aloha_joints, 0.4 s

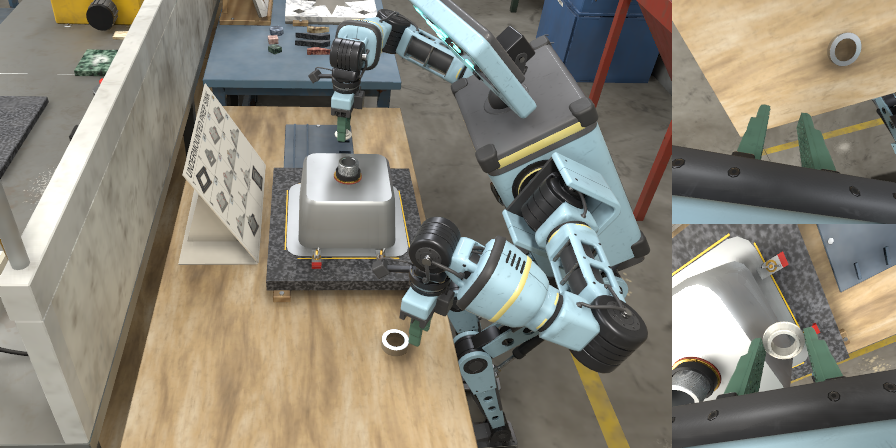R joints 139 37 -86 106 -74 100 85, 481 -156 219, 0 -1 -100, -26 -97 1, 43. L joints 149 92 -96 116 99 -108 -6, 371 486 190, 0 0 -100, -53 -85 0, 31. Torso joints 317. Base. Camera 580 1259 1076, -5 -77 -63, -100 4 3
[2.602, 1.604, -1.670, 2.031, 1.720, -1.893, -0.104, 0.28, 2.421, 0.645, -1.503, 1.842, -1.299, 1.743, 1.487, 0.39, 0.317, 0.000, 0.000, 0.000]

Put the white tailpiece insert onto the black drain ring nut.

[2.603, 1.604, -1.668, 2.030, 1.722, -1.894, -0.104, 0.28, 2.499, 0.349, -1.490, 1.651, -1.225, 1.745, 1.604, 0.33, 0.316, 0.000, 0.000, 0.000]
